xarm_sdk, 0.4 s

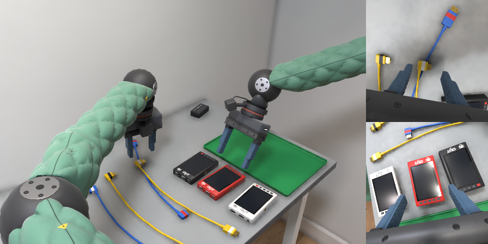R 716 -376 75, 2 49 -87, 100 -6 -1, 81. L 933 -228 56, 7 -1 -100, -24 -97 0, 56. Camera 226 298 694, 61 -59 -53, -69 -72 1
right.set_servo_cartesian([716.4, -375.7, 75.1, -179.1, -29.4, 86.1])
right.set_gripper_position(626)
left.set_servo_cartesian([933.1, -228.2, 56.4, -179.9, -3.9, -13.8])
left.set_gripper_position(431)

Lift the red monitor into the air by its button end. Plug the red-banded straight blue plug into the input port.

right.set_servo_cartesian([717.0, -374.9, 67.4, -180.0, -29.9, 88.1])
left.set_servo_cartesian([932.8, -227.9, 56.9, -179.9, -3.9, -13.8])
